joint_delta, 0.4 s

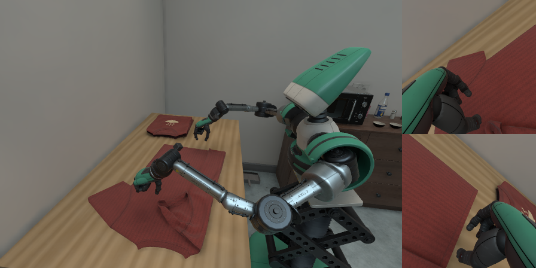R joints 78 65 -60 113 56 -76 49, 570 -265 885, -1 0 -100, 100 -7 -1, 22, tips 15 21 125, 15 72 125, 7 44 74, -10 40 66, -21 39 60. L joints 78 38 -46 70 66 -69 9, 704 229 892, -2 -18 -98, -97 24 -2, 22, tips 15 -21 124, 15 -72 125, 7 -43 74, -10 -40 66, -22 -39 60. Torso joints 165. Base. Camera 457 855 1434, 9 -90 -42, -99 -12 4

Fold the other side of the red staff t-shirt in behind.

R500501500501500500500501t500500500i500500500m500500499r500500500l500500500 L468529509567507513500500t500498500i500501500m500499499r500500499l501500499 B500500500
